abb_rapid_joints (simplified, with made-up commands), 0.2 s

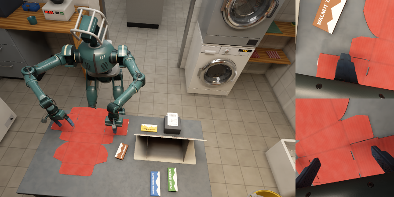R joints 98 44 -102 84 -74 61 53, 571 -177 88, 21 36 -91, -24 -88 -41, 110. L joints 94 24 -94 62 -92 79 -149, 634 165 89, 21 -2 -98, -13 -99 0, 0. Torso joints 281. Base. Camera 1268 309 1194, -64 7 -76, 5 100 4
T_ROB_R: MoveAbsJ [97.7,43.7,-101.7,84.4,-74.1,61.3,53.5], v10, fine, tool0;
T_ROB_R: g_MoveTo 110.0;
T_ROB_L: MoveAbsJ [93.6,24.1,-93.7,61.8,-92.4,79.3,-149.4], v10, fine, tool0;
T_ROB_L: g_MoveTo 0.0;
Set_torso [281.2];
Set_base [0.0,0.0,0.0];

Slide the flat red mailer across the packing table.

T_ROB_R: MoveAbsJ [100.9,42.0,-105.3,82.9,-80.4,67.6,50.7], v200, fine, tool0;
Set_base [0.0,0.2,0.0];
